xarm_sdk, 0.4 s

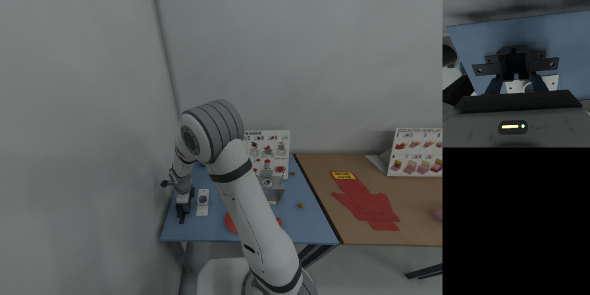R 410 291 53, 0 0 -100, 100 -7 0, 57. Base. Camera 9 146 728, 78 -4 -63, -5 -100 0
arm.set_servo_cartesian([410.2, 291.0, 53.1, 179.9, 0.0, 85.8])
arm.set_gripper_position(440)
base.move(0.0, 0.0, 0.0)

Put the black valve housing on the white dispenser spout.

arm.set_servo_cartesian([416.5, 236.7, 117.4, 179.8, -0.1, 80.1])
arm.set_gripper_position(363)
base.move(-0.1, 0.0, 0.0)
